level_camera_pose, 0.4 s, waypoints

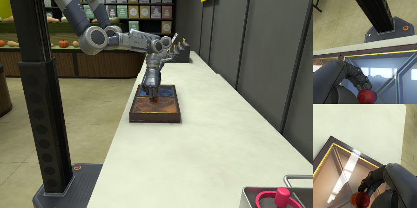R -4 364 1023, 6 97 25, -18 25 -95, 24, tips 16 27 124, 24 67 126, 6 65 124, -10 43 56, -22 42 51. L 1 364 1252, 22 96 14, 80 -27 53, 23, tips 16 -27 124, 23 -64 124, 6 -67 125, -10 -43 56, -22 -42 51. Base. Camera 445, 0 36 93, 100 -1 0
R499591506506597525482525405024t500500500i500500500m500500500r500500500l500500500 L500591563522596514580473553023t500500500i500500500m500500500r500500500l500500500 B500500500

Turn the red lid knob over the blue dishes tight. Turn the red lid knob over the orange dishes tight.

R499591506519597517430525434009t504520494i498488497m500496498l501499500 L500591563525597499597475497008t500481494i499506498m500508497
